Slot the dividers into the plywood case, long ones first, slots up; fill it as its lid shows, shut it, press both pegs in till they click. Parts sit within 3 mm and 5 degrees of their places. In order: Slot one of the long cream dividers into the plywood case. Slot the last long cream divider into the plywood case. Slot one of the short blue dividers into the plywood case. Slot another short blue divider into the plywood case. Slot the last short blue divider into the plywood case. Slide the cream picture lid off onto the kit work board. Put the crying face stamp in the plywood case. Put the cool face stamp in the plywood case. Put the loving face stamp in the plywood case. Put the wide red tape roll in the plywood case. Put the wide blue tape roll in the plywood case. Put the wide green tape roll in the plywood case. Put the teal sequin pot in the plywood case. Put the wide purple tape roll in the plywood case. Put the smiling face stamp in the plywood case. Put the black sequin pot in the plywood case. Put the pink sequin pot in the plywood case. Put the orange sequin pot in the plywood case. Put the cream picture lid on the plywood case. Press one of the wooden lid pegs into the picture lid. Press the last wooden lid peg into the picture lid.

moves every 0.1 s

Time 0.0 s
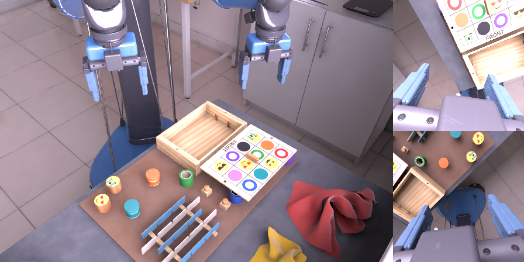C543 R459615403500600500402500478094e418582467 L543630434500600500403500478094e510590505

hold
B500499503
B501498510
B502496520
B503495531
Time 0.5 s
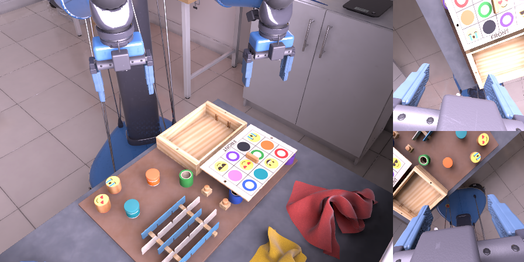C543 R464615403500600500404500474094e420582465 L546630438500600500404500474094e510590507

B503493541
B504491550
B505489557
B506489564
B507488569
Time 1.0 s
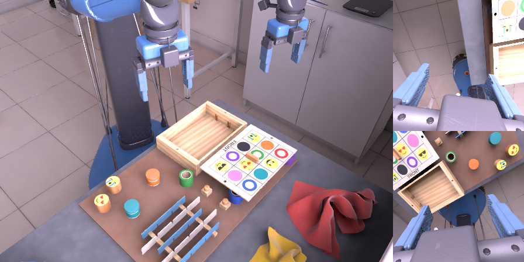C543 R487615406500600500411500454094e430582459 L560630458500600500411500454094e510590517

L500500500 B507487574
B507486577
B508486579
B508486578
B507486578
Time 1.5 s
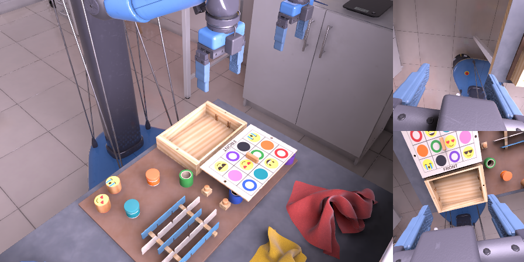C543 R514615417500600500427500432094e446582452 L570630486500600500427500432094e507590531

B507487575
B507488570
B506488565
B505489559
B504491551
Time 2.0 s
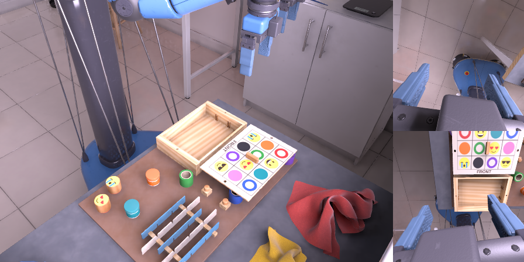C543 R538615435500600500448500414094e462582450 L573630518500600500448500414094e500590542

R499499500 B504493543
B503494533
B502496523
B501497513
hold
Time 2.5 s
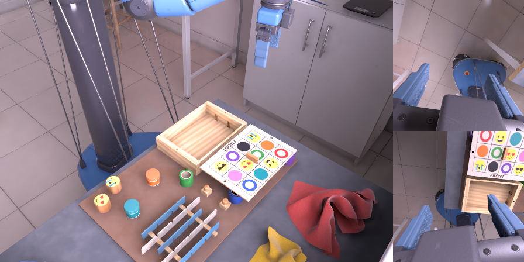C543 R545615443500600500457500410094e469582451 L572630528500600500457500410094e496590547

hold
hold
hold
hold
R496502494500497500460
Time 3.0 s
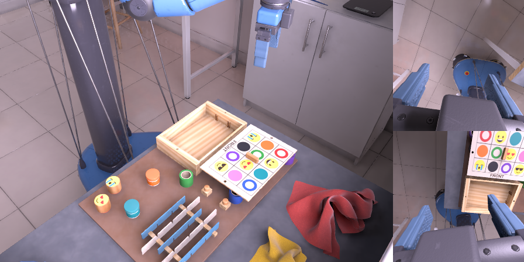C543 R545615443500600500457500410094e469582451 L572630528500600500457500410094e496590547

R490504486500494500460
R481506475500490500460
R474508466500487500500
R470510460500484500500
R468511457500482500460
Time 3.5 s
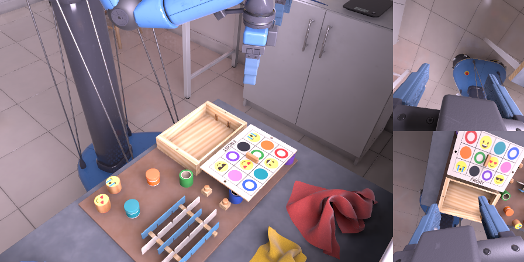C543 R532619426501600501480501402058e460586446 L572630528500600500457500410094e496590547

R467511456499482500460
R467511456499482501465
R467512457499482501500
R468511457500482500500
R468511456500482500500
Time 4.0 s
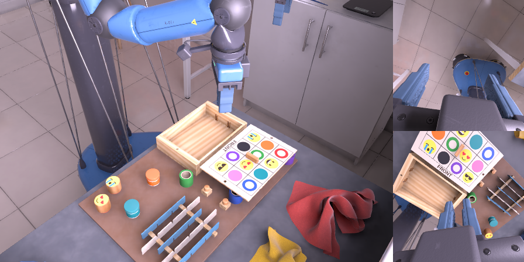C543 R515626401501600501515501401016e450589442 L572630528500600500457500410094e496590547

R468511456499482500500
R468511457499482501500
R468511458499483501500
R469511458499483500500
R470511459499483500500
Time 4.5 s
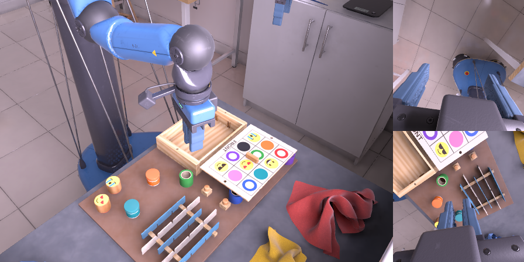C543 R498632378500600501546500411016e445589436 L572630528500600500457500410094e496590547

R470511459499483500500
R471511459499483500500
R472510461499484501500
R474509465499486501500
R481507473500489500500
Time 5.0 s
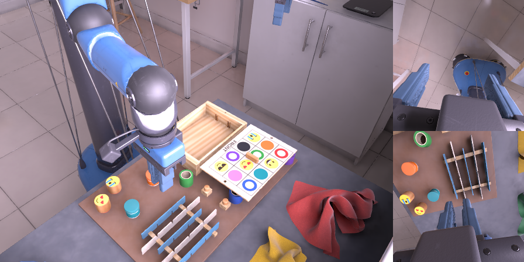C543 R484638359500600500568500427016e443587427 L572630528500600500457500410094e496590547

R488504482500493500500
R494501492499496500500
R498500498
hold
hold
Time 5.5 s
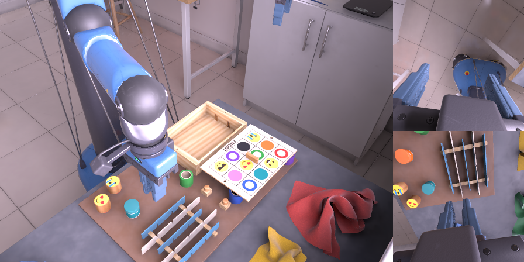C543 R480639354500600500574500432016e443586424 L572630528500600500457500410094e496590547

hold
hold
R500504500e501503499 L500504500e500504500
R500510500e501510499 L500510500e500511500
R500516500e500517499 L500517500e500518500
R500522500e500520500 L500522500e499521500
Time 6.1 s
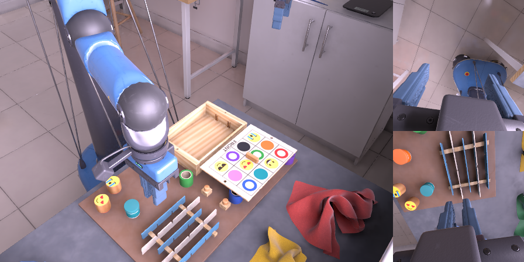C543 R480643354500600500573500432016e443590424 L572635528500600500457500410094e496594547

R500526500e500521500 L500525500e499521500
R500524500e500520500 L500524500e499521500
R500521500e500520500 L499521500e499520500
R500519500e500520500 L499519500e500520500
R500518500e500520500 L500519500e500520500
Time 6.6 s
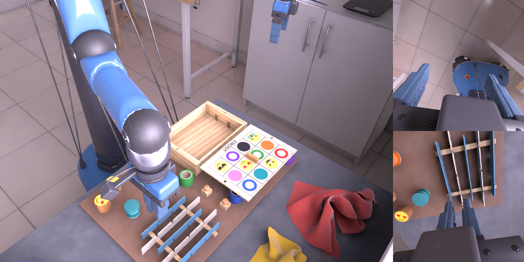C543 R480656354500600500573500432016e443601424 L572648528500600500457500410094e496605547

R500519500e500520500 L500520500e500520500
R500519500e500520500 L500520500e500520500
R500519500e500520500 L500519500e500520500
R500519500e500520500 L500518501e500520500
R500516500e500520500 L500515501e501520500
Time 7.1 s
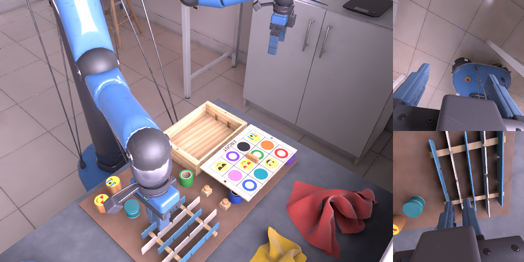C543 R480667354500600500573500432016e443612424 L572658528500600500457500410094e496616547

R500509500e500516499 L500509500e501516500
hold
hold
hold
hold
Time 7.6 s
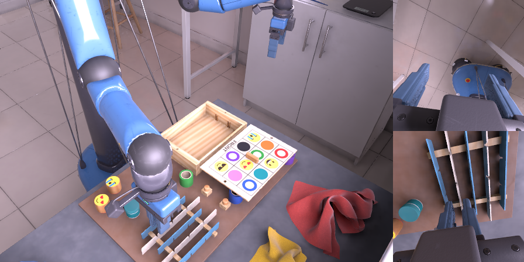C543 R480669354500600500573500432016e443616424 L572661528500600500457500410094e497620547

R502505501
R504511502
R503514501
R501514500
R500510500
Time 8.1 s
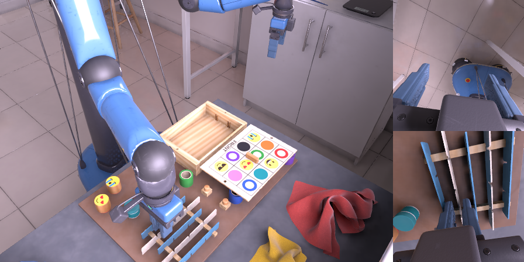C543 R482675354500600500574500432016e443616424 L572661528500600500457500410094e497620547

R499506500
R499502500500499500500
hold
hold
R500500500500500500484
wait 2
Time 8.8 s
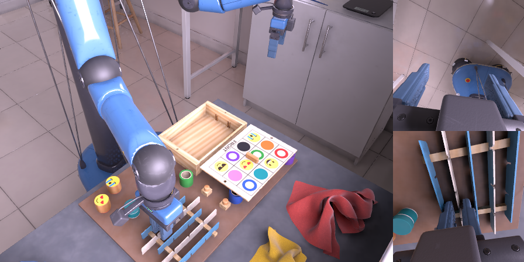C543 R481676354500600500574500433016e443616424 L572661528500600500457500410094e497620547

hold
hold
hold
hold
hold
R500491501
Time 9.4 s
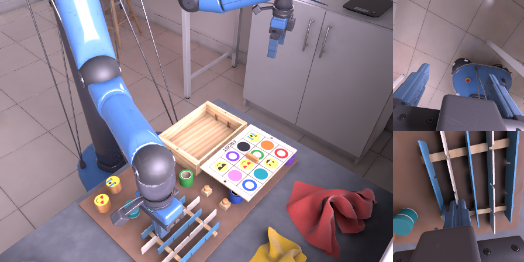C543 R482676354500600500574500433001e443616424 L572661528500600500457500410094e497620547

R500480501
R500470500
R501466505
R507475530500498501500
R513487557501496501500
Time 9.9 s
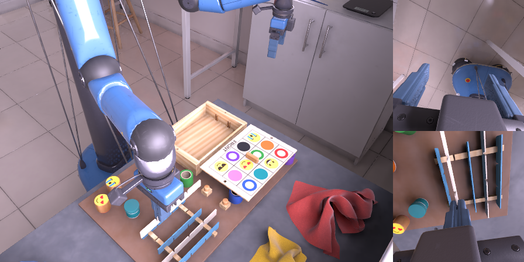C543 R483662359500600499575500434001e443618428 L572661528500600500457500410094e497620547

R515495569501495500500
R514499569500495500500
R514501567500495500500
R514501567501495500500
R514501567501495500500
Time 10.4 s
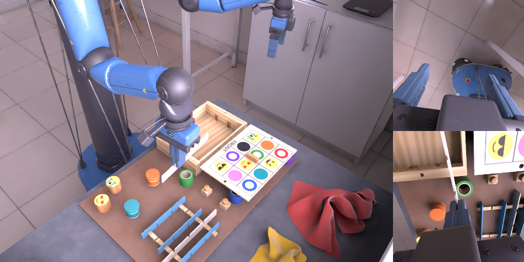C543 R491661396500600499581500441001e434623448 L572661528500600500457500410094e497620547

R514501566501495500500
R513502561501495500500
R512503554501496500500
R508505538501497499500
R504508522
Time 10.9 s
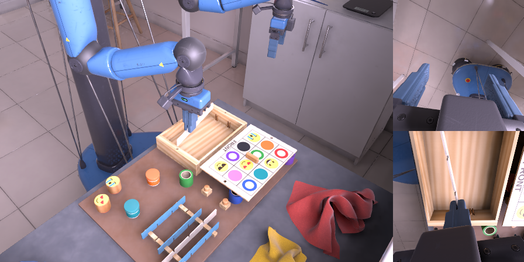C543 R496662425499600499585500447001e425624456 L572661528500600500457500410094e497620547

R502506510
hold
hold
hold
R500501501501499500500
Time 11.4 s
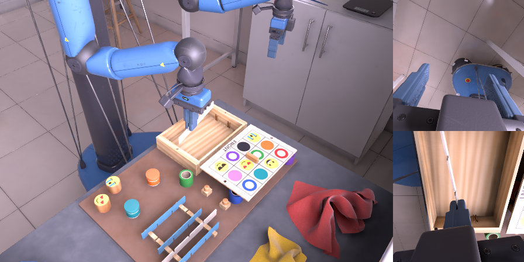C543 R497664428500600500585500448001e424623456 L572661528500600500457500410094e497620547

R500503501
R499505500
R499506500
R499505501500502500500
R498503502500506500500
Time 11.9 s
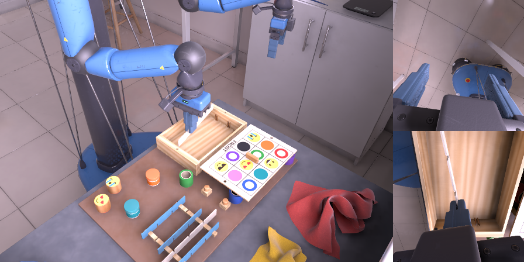C543 R497666429500600501585500447001e424623456 L572661528500600500457500410094e497620547

R498503502500509500500
R498503501500511500500
R498503501500510500500
R499503501500507500500
R499504501500504500500
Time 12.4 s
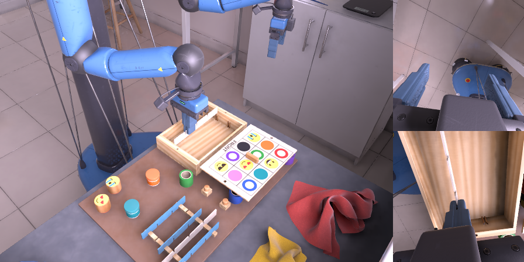C543 R496668429500600501575500433001e422623457 L572661528500600500457500410094e497620547

R499505501
R500505500
R500505500
R500505500
R500505500
